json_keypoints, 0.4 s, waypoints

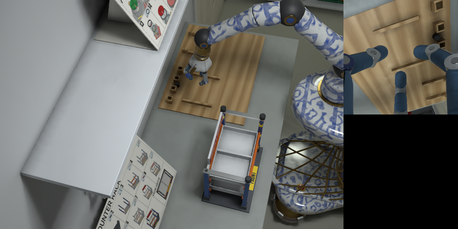R 626 68 202, 12 0 -99, 67 -74 8, 41, tips 0 -28 147, 25 14 147, -24 14 147. Base. Camera 306 1159 1684, 21 -50 -84, -96 -28 -8
{"arm": {"points": [611.9, 68.9, 321.4, 606.0, 90.8, 199.7, 646.7, 46.1, 204.8], "thumb": [0.0, -28.4, 146.7], "index": [24.7, 14.1, 147.0], "middle": [-24.4, 14.1, 146.8]}, "base": [0.0, 0.0, 0.000]}

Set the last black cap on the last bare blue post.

{"arm": {"points": [706.7, 2.6, 220.7, 709.3, 27.6, 99.5, 741.9, -23.3, 104.9], "thumb": [0.0, -28.5, 146.7], "index": [24.8, 14.1, 147.0], "middle": [-24.4, 14.0, 146.9]}}
